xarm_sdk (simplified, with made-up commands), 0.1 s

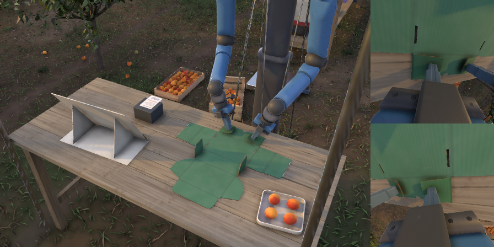R 288 -69 27, 1 37 -93, -3 -93 -37, 0. L 294 73 27, -1 -38 -93, -3 -92 38, 0. Base. Camera 1562 484 1120, -67 -43 -61, -52 85 -3
right.set_servo_cartesian([288.5, -68.8, 27.4, -158.0, 0.0, -1.8])
right.set_gripper_position(0)
left.set_servo_cartesian([294.2, 73.5, 26.8, 157.7, 0.0, -1.7])
left.set_gripper_position(0)
base.move(0.0, 0.0, 0.0)

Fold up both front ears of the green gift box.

right.set_servo_cartesian([289.0, -65.8, 22.7, -158.1, -0.2, -1.9])
right.set_gripper_position(3)
left.set_servo_cartesian([293.6, 70.1, 22.4, 157.8, 0.0, -1.8])
base.move(0.0, 0.1, 0.0)
